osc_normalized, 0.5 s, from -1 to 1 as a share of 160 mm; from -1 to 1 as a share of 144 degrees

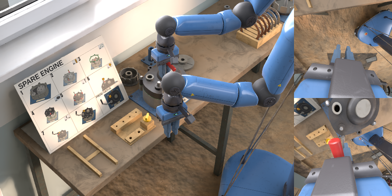R 526 91 209, 0 0 -100, -70 -71 0, 10. L 441 355 187, 0 0 -100, -74 -67 0, 19. Base. Camera 245 1430 1402, 18 -70 -70, -97 -25 0

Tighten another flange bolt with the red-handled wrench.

[0.003, 0.011, 0.001, 0.001, 0.000, 0.434, 1.00, 0.000, 0.000, 0.000, 0.000, 0.000, 0.000, 0.61, 0.000, 0.000, 0.000]
